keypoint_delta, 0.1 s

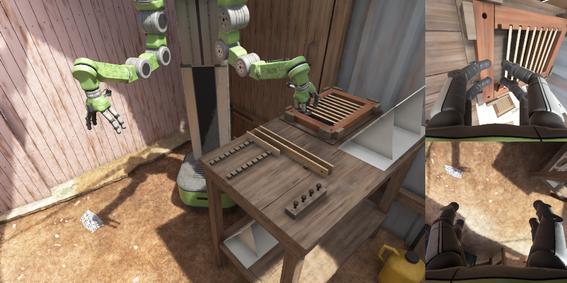R -502 582 948, 0 100 0, 96 0 -29, 126, tips 18 -74 147, 18 74 147, -18 74 147, -18 -74 147. L 396 613 1057, 38 88 29, 71 -48 52, 16, tips 18 16 146, 18 -16 146, -18 -16 146, -18 16 147. Base. Camera 722, -4 59 81, 100 7 0

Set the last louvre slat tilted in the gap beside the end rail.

R500500500500501500500500500 L447498472494506498486506492i500501500m500499500r500500500 B500500500
